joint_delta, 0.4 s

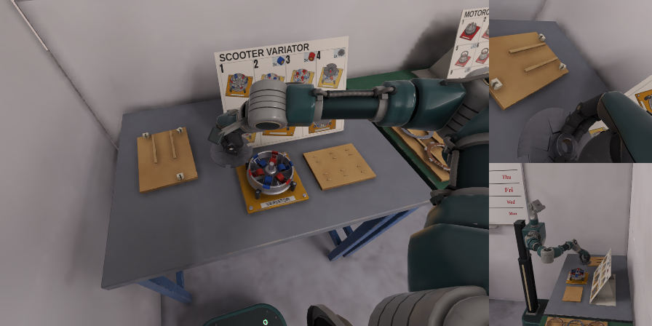R joints 93 53 -99 122 57 -59 55, 509 -85 126, 2 0 -100, 92 40 2, 23, tips 15 28 124, 23 67 125, 5 67 125, -10 43 56, -22 42 51. Torso joints 669. Base. Camera 126 -23 562, 59 -15 -80, -25 -97 0

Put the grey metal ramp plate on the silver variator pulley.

R503692486528694618106485t501520493i498488497m501491497r500500500l501499500 B500500500
